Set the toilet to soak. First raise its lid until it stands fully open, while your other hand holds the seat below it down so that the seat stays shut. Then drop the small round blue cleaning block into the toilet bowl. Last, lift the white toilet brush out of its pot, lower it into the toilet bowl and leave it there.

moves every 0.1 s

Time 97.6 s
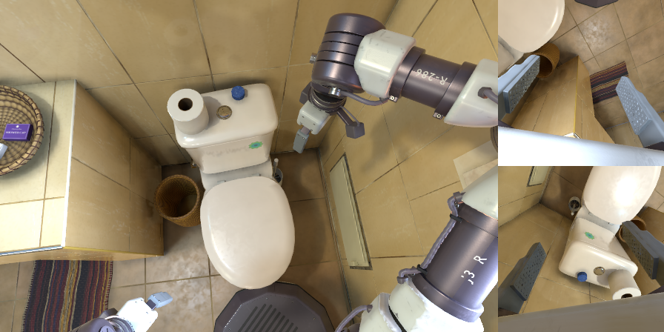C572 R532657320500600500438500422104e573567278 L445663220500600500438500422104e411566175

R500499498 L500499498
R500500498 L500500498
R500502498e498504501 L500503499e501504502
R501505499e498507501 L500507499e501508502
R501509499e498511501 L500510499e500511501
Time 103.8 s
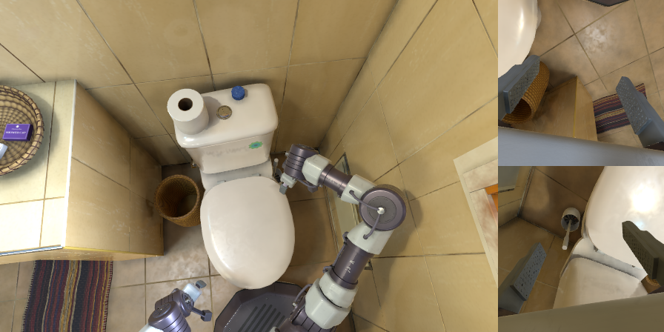C572 R532763319500600500438500422104e573673278 L445769220500600500438500422104e411672175

hold
hold
R501500499
R500502499500499501500
R500506498499497502500e499500501
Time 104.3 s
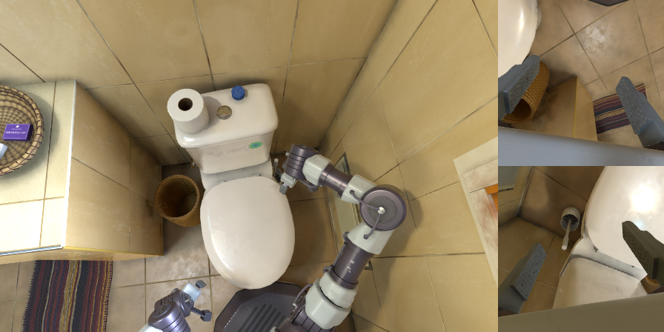C572 R532763319499600500438499421104e573673278 L445769220500600500438500422104e411672175

R499512498499495503500e498498500
R499517497498493505500e498498500
R499521495497491507500e500499499
R501524492497489509500e501499499
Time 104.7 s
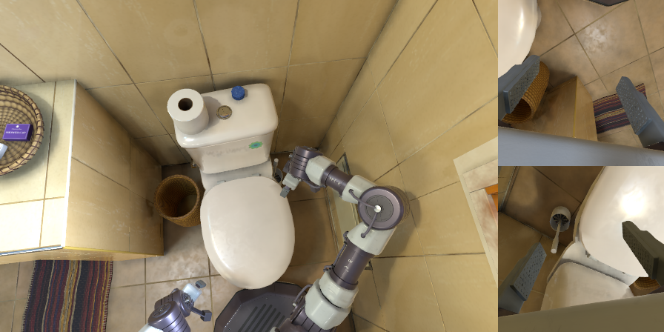C572 R531770319493600496446493416104e573672277 L445769220500600500438500422104e411672175

R502525489497488510500e502499498
R504524487497488512500e502499498
R506522484497488513500e503499497
R508518482497488514500e503498497
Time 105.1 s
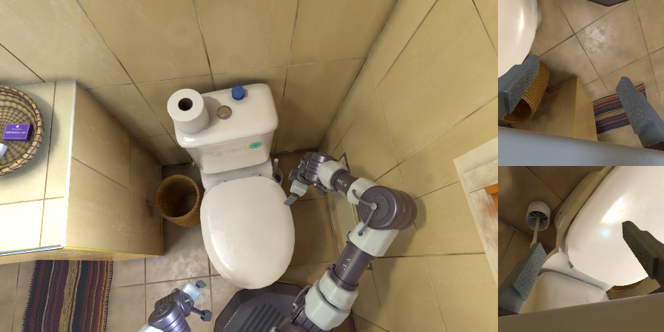C572 R533782313477596488466480408104e574671276 L445769220500600500438500422104e411672175

R509513481498489514500e503497496
R510508481500491513500e504498496
R509504482501492512500e504498496
R508501485501494511500e503499497
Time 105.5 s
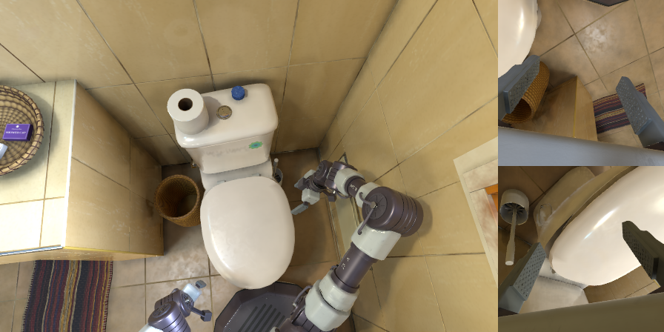C572 R537785305462591483483475405104e576670274 L445769220500600500438500422104e411672175

R507499488501495509500e502500498
R505498491501497507500e502500499
R503498494501498504500e501500500
hold
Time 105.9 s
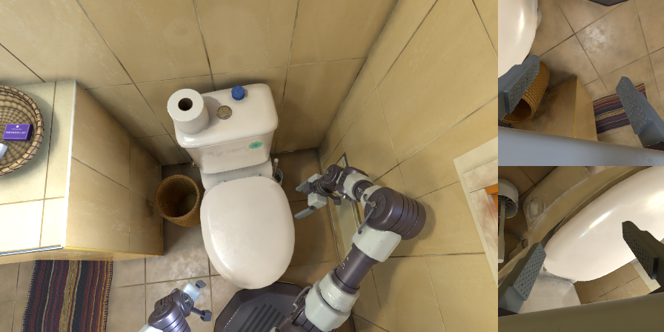C572 R539785302455588482489475404104e576669273 L445769220500600500438500422104e411672175

hold
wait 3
R500498499
hold
hold
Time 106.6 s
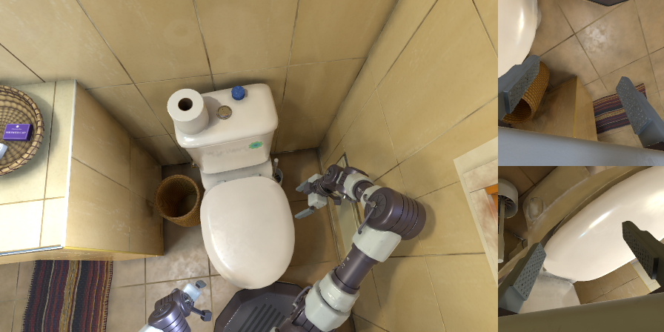C572 R539785302455588482489475404104e576669273 L445769220500600500438500422104e411672175

hold
R499504502500499501481 L502503501500497498491
R497510505499498503460 L503507503500493495474
R495517508499496505460 L504511505500489492500
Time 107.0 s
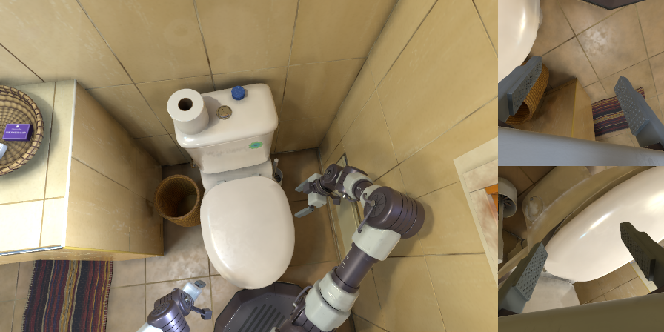C572 R538787303454587481491474404095e577672275 L445770221503600500441501419094e410674176

R494521510499495506460 L505513506500487489468
R494523507499494507460 L505514507500486488500
R495523502499492508460 L505514507500485488469
R499519491499491510460 L505513507500485489500
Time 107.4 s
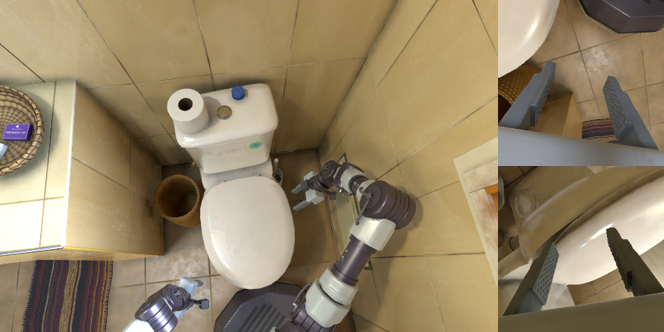C572 R536796306448581475502472404059e580685281 L447776224519598501460509409059e402683174

R503513480498490512460 L506513507500486489472
R506508470498489513460 L506514508500486489500
R507506466498489512460 L505515509500486489478
R507508463498489512500 L504515509500485488500
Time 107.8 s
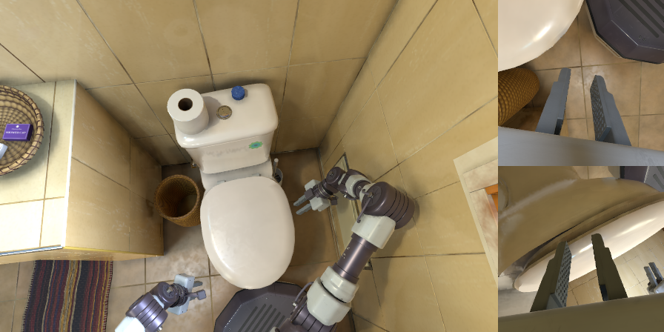C572 R538801296439571464522471407023e584693282 L450782228533594506481513403023e396694172

R505513465498490511500 L505515509500485488487
R501520476498493508500 L505517510500485489500
R498522489499496504500 L505518512500486489493
R497514498 L505518513500486489500
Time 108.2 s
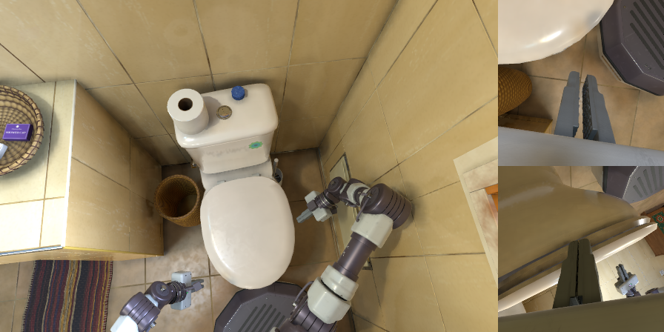C572 R539807286435562456534472410000e586703283 L451788231545588513501514401007e392707169

R499505499500500500500 L505519513500485488495
L504520513500485489500
L504521513500485489500
L504521515500485489500
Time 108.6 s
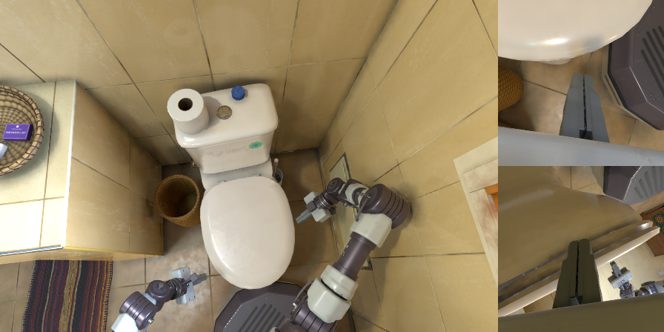C572 R538810286435562456535472411000e586704284 L454798238556579524527510404000e389721166

L504522515500485488500
L504523516500486488500
L504522515500486489500
L503518513500488491500
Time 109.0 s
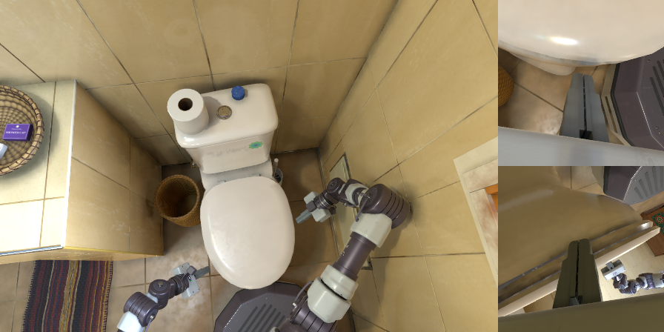C572 R538810286435562456535472410000e586704284 L455807245562570536547503412000e390736163

L502513509501491494500
L501507505501495497500
hold
L500499500500499500500
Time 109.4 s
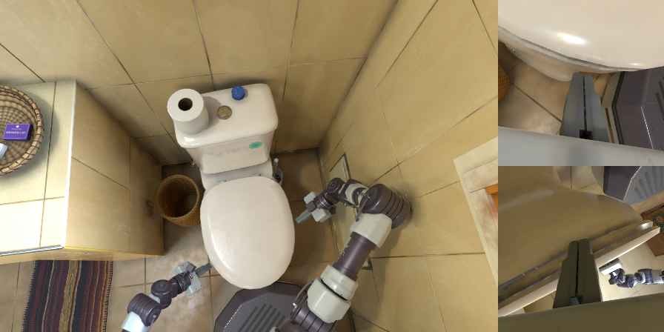C572 R538810286435562456535472410000e586704284 L456811247563566541554500416000e391742162

hold
hold
R497499499 L502500500
R493499498 L505500502
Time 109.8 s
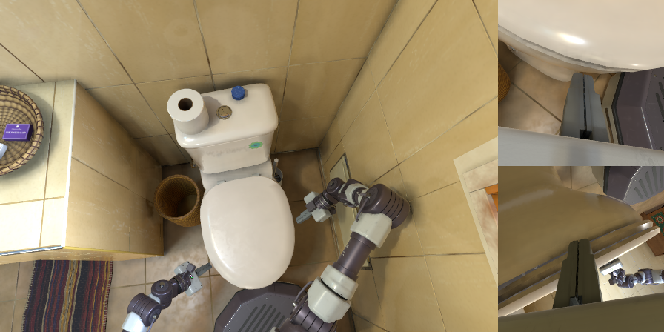C572 R538810286435562456535472410000e586704284 L456811247563566541555500416000e391742162

R490498498 L509499504
R488498498 L510499505500500499500
R489498498 L510499505
R492499498 L507499504
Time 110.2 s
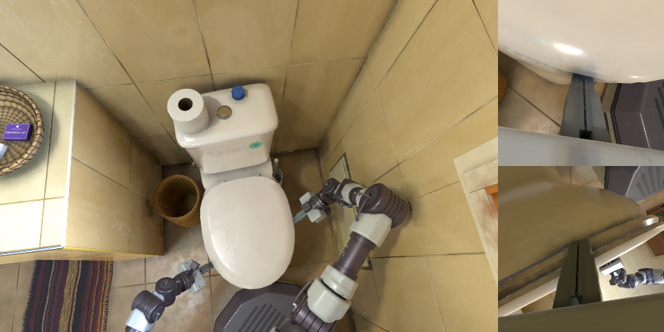C572 R533810285435562456535472411000e586704284 L460811249564565541555500416000e392743165

R496499498 L504499502
hold
hold
R496495498 L503499501
R495492498 L502500500
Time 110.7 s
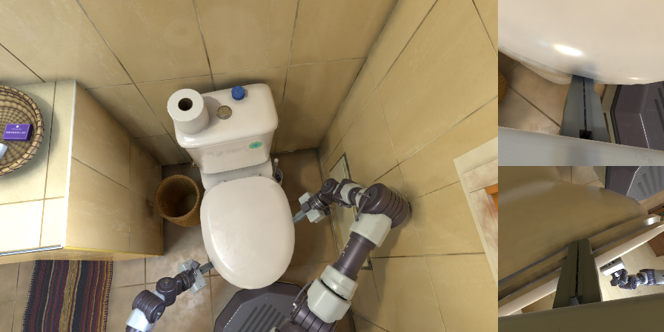C572 R533810285436563456534472410000e586703284 L460811249563566541555500416000e392743165

R494489498 L499499498
R494487498 L496498497
R494487498 L497492498
R494489498501500502500 L501486500
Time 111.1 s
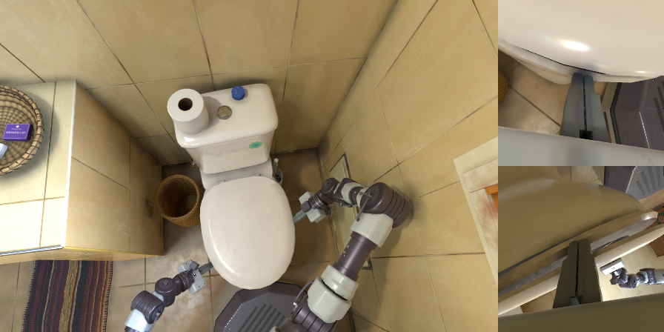C572 R533807285436563456534472410000e585700283 L459811249564565541555500416000e392743164

R493489498e497496501 L506489503
R493487498 L509496504
R493482499501501502500 L507501503
R493476500 L503502501
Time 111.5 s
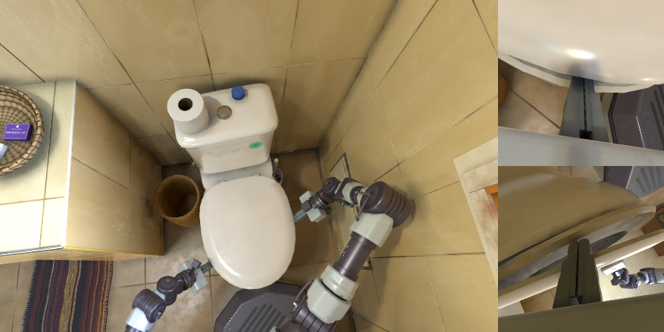C572 R533803286436564457533473410000e584697283 L461808250563566541555500416000e392742165

R492467503502502502500 L502502501
R490461505502504502500
R489454511504506502500
R487449516505507503500
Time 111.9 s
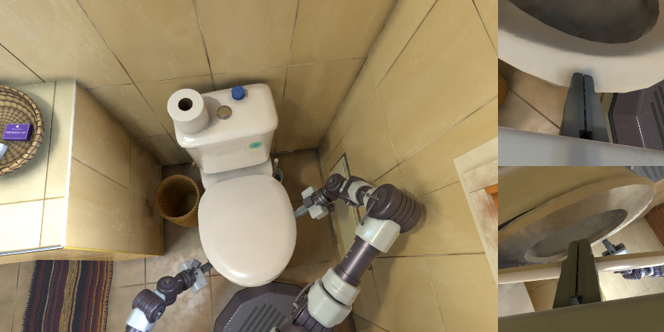C572 R532790289433565464526476407000e584685278 L461808250564565541555500416000e392742165

R486447522505507503500
R485449527505508502500e502474481
R485454532506508502500e501480485
R484458537506508502500
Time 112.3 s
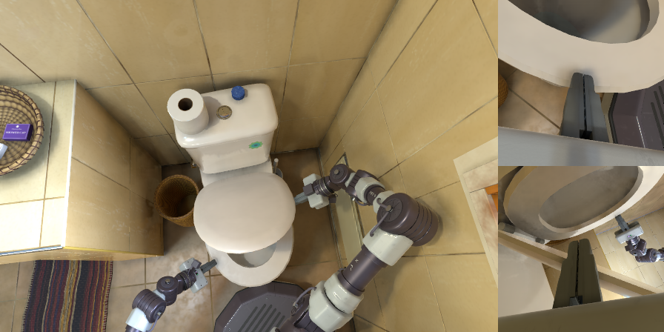C572 R528772300429567477515483403000e585673270 L461808250564565541555500416000e392742166

R484462542506508502500
R485466545505507501500
R486472545504506501500
R487478544504506501500
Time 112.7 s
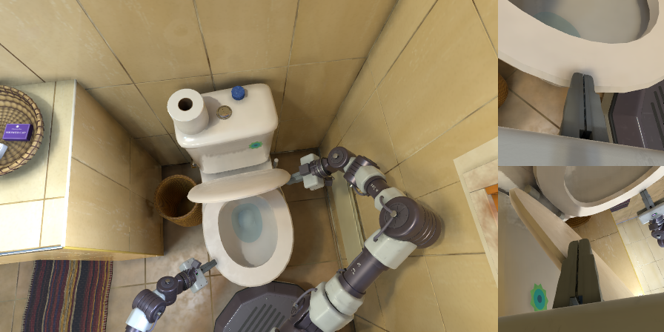C572 R522759318427568489505488401000e586673269 L461808250564565541555500416000e392742166

R488484540504505501500
R490489534503504500500 L501502500
R492493528502503500500
R495496523
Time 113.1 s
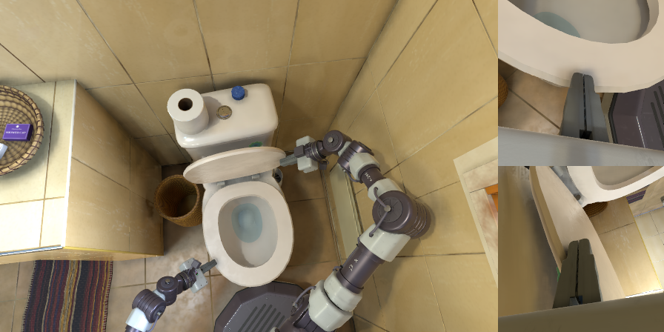C572 R518754333426568495499492400000e583677274 L461808250564565541555500416000e392742166

R496497518501502500500
R497498513
R498498506 L502502501
R500499502
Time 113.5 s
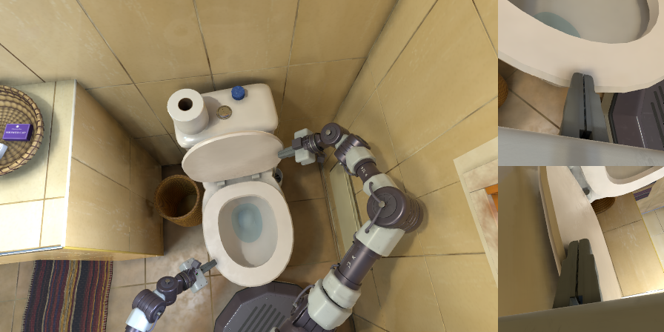C572 R517754339426568497498493400000e582679277 L461808250564565541555500416000e392742166

hold
hold
hold
R500499499
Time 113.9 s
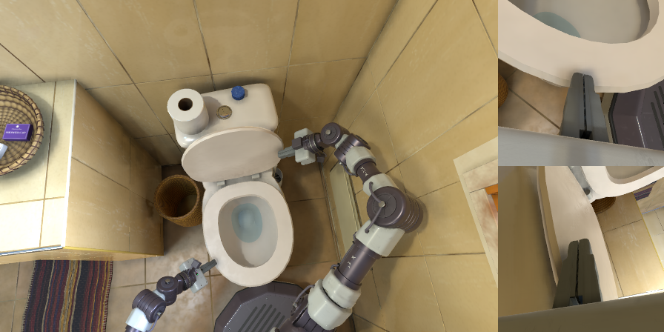C572 R517754339426568497498493400000e582679277 L461808250564565541555500416000e392742166

hold
R503496495500500500510 L501497500
R508489487 L500487499
R513477485501500500527 L498475493
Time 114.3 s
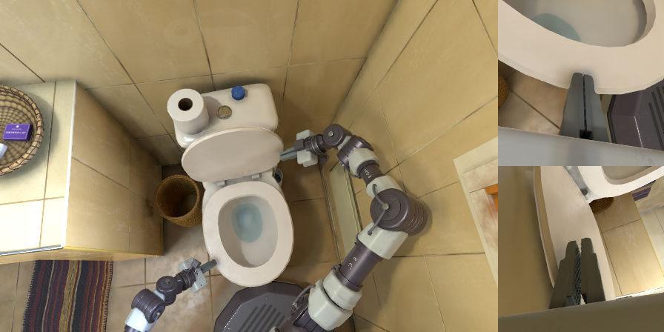C572 R519751336426568497497493400008e583677275 L461805250564565541555500416000e392741166

R516461493e505482484 L495467480e487477483
R515451504500501500529e501486488 L493466468
R512448514500502499500 L493471461
R507448521500503499523 L494476456
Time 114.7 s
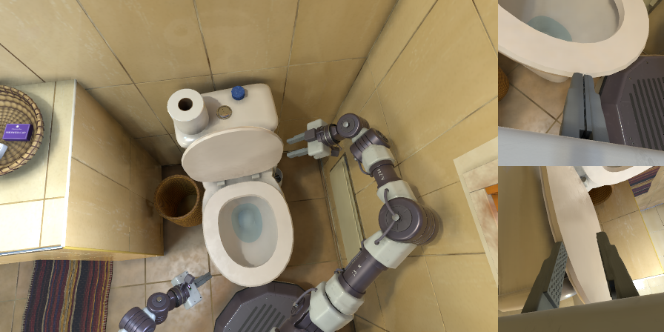C572 R525731339427568499495494400044e585671269 L458792237563565542555500417000e386732155

R500450526500504499500 L495478455
R491455530500507499512 L495478455500501500500
R480461533500509498500 L495478454
R471468535501512497504 L495479457
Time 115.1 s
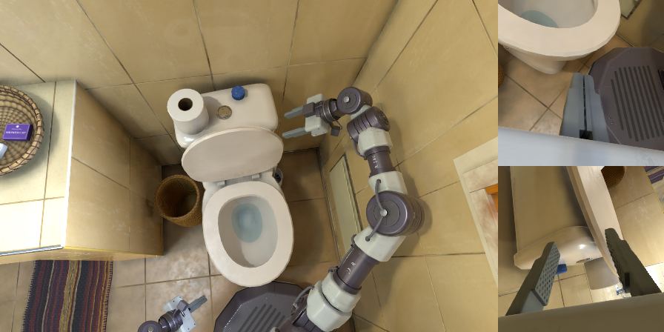C572 R520714352429570506485493401061e577670273 L456783218563566542555500416000e382726137

R463476535501513496500 L497484465
R459481535502514496500 L498489476
R456486535502515496500
R455487535502515496500 L500498496
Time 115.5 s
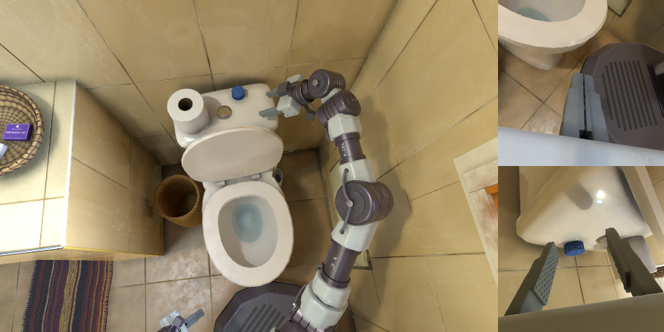C572 R503707367436574520466496406062e560667280 L455779211563565541555500416000e382723126

R456489534502515496500
R459490531502514497500
R466491525502511497500
R477494517501508498500
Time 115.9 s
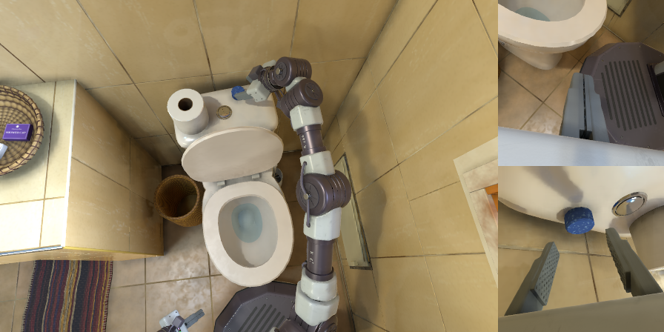C572 R489703378444577531451499413062e539671287 L455779210563565541555500416000e382723126

R489497508
hold
hold
hold
hold
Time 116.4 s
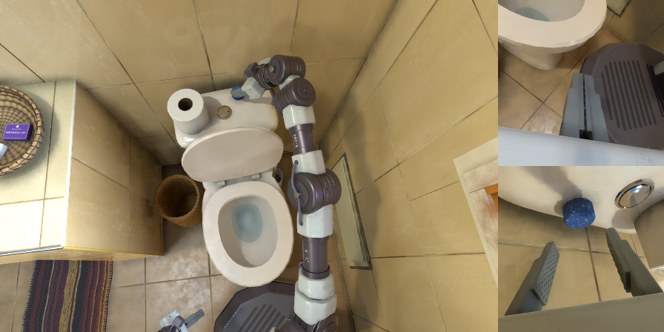C572 R486703380445577533448500415062e534674288 L455779210563565541554500416000e382723126

hold
hold
R501499497 L500499499
hold
hold
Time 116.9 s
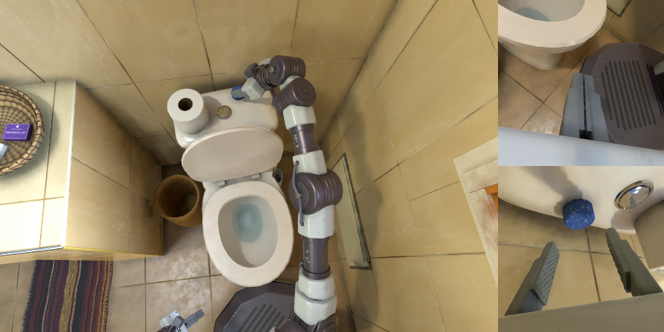C572 R486703380445577533448500415062e535673288 L455779210563565541554500416000e382723126

hold
R498504499
R497511499500499499496
R496518501
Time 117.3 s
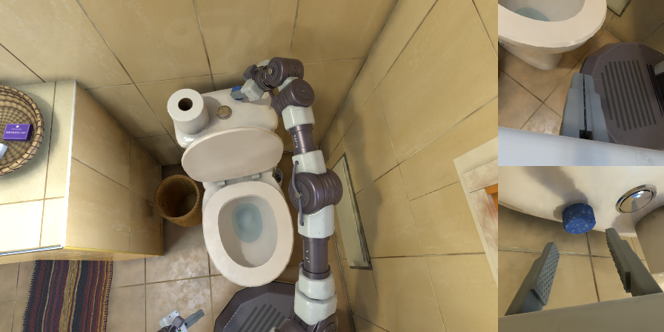C572 R485706380446577533449500414059e535674288 L455779210563565541554500416000e382723126

R495522501500499499495
R495520501500499499500
R496515500499500499500
R498507499500500499500
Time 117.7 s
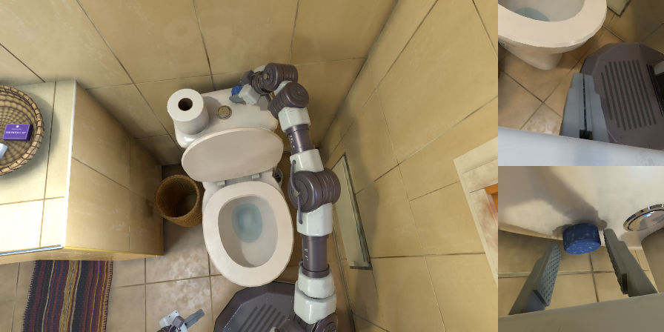C572 R483714381447578531449500414056e534676289 L455779210563565541554500416000e382723126

hold
R500498498 L500499499
R500499498500500500460
R500499499500500500460
